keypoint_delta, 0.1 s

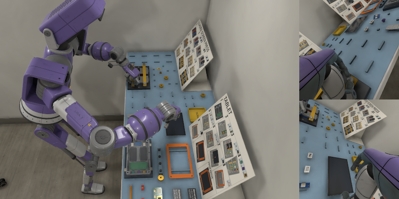R 104 989 763, 0 100 0, 49 0 87, 36, tips 15 11 112, 15 82 114, 6 43 74, -10 40 66. L -102 1075 1125, 3 100 -2, -88 4 46, 5, tips 18 -32 107, 18 -59 109, 7 -44 67, -10 -41 60. Base. Camera 1112, 0 74 68, 100 0 0

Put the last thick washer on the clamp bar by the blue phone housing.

R500500500t500500500i499500499m500500500r500500499 L500503500504500498496500502t500499499i501504499m500500500r500500500 B500500500
